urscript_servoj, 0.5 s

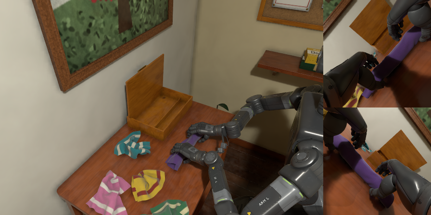R joints 53 23 -79 110 -12 -79 70, 510 -9 34, 49 -4 -87, 85 22 47, 57, tips 15 11 125, 21 83 126, 4 83 126, -12 83 122, -28 85 109. L joints 43 48 -64 116 -2 -50 57, 524 141 34, 49 -3 -87, -80 36 -47, 57, tips 15 -11 125, 21 -83 126, 4 -83 125, -13 -83 122, -27 -85 109. Torso joints 263. Camera 237 894 982, 37 -69 -62, -88 -47 0
servoj([0.9175, 0.4084, -1.3846, 1.9178, -0.2058, -1.3718, 1.2176]) # right
rq_move(103) # right
set_thumb([0.015, 0.011, 0.125]) # right
set_index([0.021, 0.083, 0.126]) # right
set_middle([0.004, 0.083, 0.126]) # right
set_ring([-0.012, 0.083, 0.122]) # right
set_little([-0.028, 0.085, 0.109]) # right
servoj([0.7551, 0.8330, -1.1251, 2.0231, -0.0335, -0.8728, 1.0012]) # left
rq_move(104) # left
set_thumb([0.015, -0.011, 0.125]) # left
set_index([0.021, -0.083, 0.126]) # left
set_middle([0.004, -0.083, 0.125]) # left
set_ring([-0.013, -0.083, 0.122]) # left
set_little([-0.027, -0.085, 0.109]) # left
set_torso([0.263])

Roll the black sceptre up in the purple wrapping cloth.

servoj([0.9176, 0.4074, -1.3843, 1.9162, -0.2037, -1.3727, 1.2169]) # right
rq_move(132) # right
set_thumb([0.015, 0.016, 0.125]) # right
set_index([0.021, 0.077, 0.126]) # right
set_middle([0.004, 0.075, 0.126]) # right
set_ring([-0.012, 0.076, 0.122]) # right
set_little([-0.027, 0.079, 0.109]) # right
servoj([0.7556, 0.8321, -1.1251, 2.0217, -0.0314, -0.8735, 1.0006]) # left
rq_move(130) # left
set_thumb([0.015, -0.016, 0.125]) # left
set_index([0.021, -0.077, 0.126]) # left
set_middle([0.004, -0.076, 0.125]) # left
set_ring([-0.013, -0.076, 0.122]) # left
set_little([-0.027, -0.081, 0.110]) # left
